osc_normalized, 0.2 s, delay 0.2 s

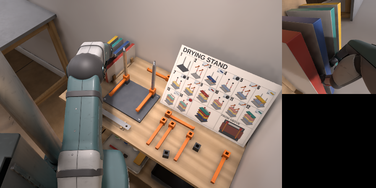R 46 785 98, 52 49 -70, -75 65 -11, 6, tips 15 32 124, 15 61 126, 6 43 74. Base. Camera 189 -80 874, 0 61 -79, 100 0 1

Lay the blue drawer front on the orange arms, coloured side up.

[0.001, 0.000, 0.029, 0.000, 0.000, 0.000, 1.00, -0.002, -0.015, 0.009, -0.004, 0.009, 0.007, 0.000, 0.001, -0.016, 0.000, 0.000, 0.000]
